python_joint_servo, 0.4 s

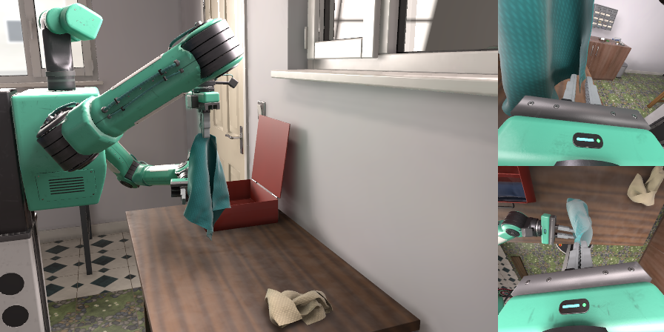R joints 124 31 -99 117 120 -86 71, 432 -75 412, 0 -1 -100, 21 -98 1, 2. L joints 32 38 -58 121 111 -41 -62, 380 -43 205, -20 -97 -14, -98 20 1, 18. Torso joints 685. Base. Camera 130 -1332 618, 32 92 -23, 94 -33 -2
right.servo_j([2.169, 0.539, -1.726, 2.046, 2.096, -1.496, 1.237])
right.gripper.move(0.002)
left.servo_j([0.563, 0.669, -1.018, 2.108, 1.942, -0.715, -1.081])
left.gripper.move(0.018)
torso.move(0.685)
base.move(0.000, 0.000, 0.000)

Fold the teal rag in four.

right.gripper.move(0.000)
left.servo_j([0.565, 0.668, -1.018, 2.107, 1.938, -0.715, -1.079])
left.gripper.move(0.011)
